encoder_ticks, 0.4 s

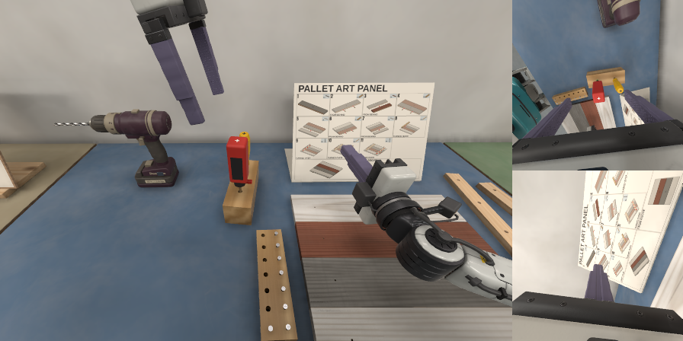R joints 38 62 -61 132 -28 -58 -1, 561 -221 176, 99 10 0, 0 0 -100, 0. L joints 126 15 -107 53 -48 99 123, 534 91 310, -2 -21 -98, 99 -11 0, 128. Torso joints 258. Base. Head 0 40. Camera 155 0 456, 77 0 -64, 0 -100 0
2478,2758,1356,3552,1726,1392,2037,0,3476,2223,831,2654,1504,3171,3446,128,258,0,0,2048,2047,2503

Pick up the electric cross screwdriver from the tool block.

2478,2758,1355,3552,1726,1392,2037,0,3453,2124,787,2713,1444,3115,3531,88,258,0,0,2048,2047,2503
